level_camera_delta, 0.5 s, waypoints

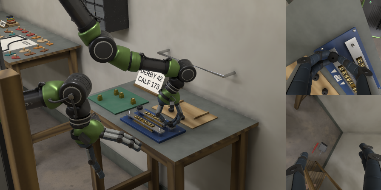R -99 659 1034, 67 74 -8, 74 -67 -9, 126, tips 0 -75 146, 12 74 147, -12 74 147. L 76 842 1594, 3 100 0, -100 3 -3, 15, tips 0 18 144, 12 -16 146, -12 -13 144. Base. Camera 888, -2 41 91, 100 4 0

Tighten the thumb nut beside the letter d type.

R500500499500500500500i500500500m500500500 L501500497501657502485t500479490i500518493m500511495 B500500500
